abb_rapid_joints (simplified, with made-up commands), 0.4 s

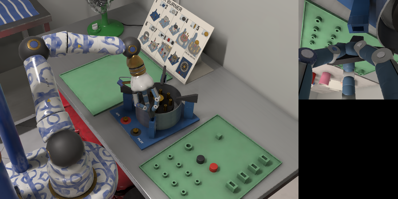R joints -86 61 -90 113 42 67 -22, 436 91 177, 6 -39 -92, 100 7 3, 5, tips 0 -10 145, 7 -2 145, -12 8 146. Torso joints 582. Base. Camera -149 -734 1175, 42 59 -69, 82 -58 0
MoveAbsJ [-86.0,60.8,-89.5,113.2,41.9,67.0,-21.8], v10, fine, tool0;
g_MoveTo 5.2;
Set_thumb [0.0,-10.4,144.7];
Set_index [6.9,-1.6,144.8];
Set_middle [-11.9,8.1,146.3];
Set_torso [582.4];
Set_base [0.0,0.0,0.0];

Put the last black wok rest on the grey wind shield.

MoveAbsJ [-85.6,62.8,-88.2,112.3,41.9,67.8,-19.3], v30, fine, tool0;
g_MoveTo 0.0;
Set_thumb [0.0,-0.1,138.8];
Set_index [-10.4,-6.3,133.6];
Set_middle [5.2,-5.1,135.0];
Set_base [0.0,-0.2,0.0];
